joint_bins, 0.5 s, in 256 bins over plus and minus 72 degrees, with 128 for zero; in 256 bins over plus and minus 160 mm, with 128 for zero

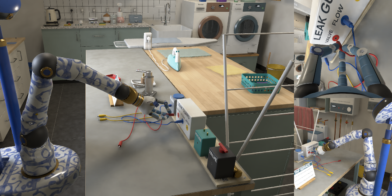R joints 42 16 55 115 -102 13 -84, 647 55 64, 83 6 -55, -55 -3 -84, 7, tips 0 -20 148, 8 1 145, -7 1 145. Torso joints 333. Base. Camera 390 -1007 634, 14 90 -41, 99 -15 2

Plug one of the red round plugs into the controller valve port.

137 136 140 134 84 142 167 11 128 128 128 128 128 128 128 128 128 128 128 128 128
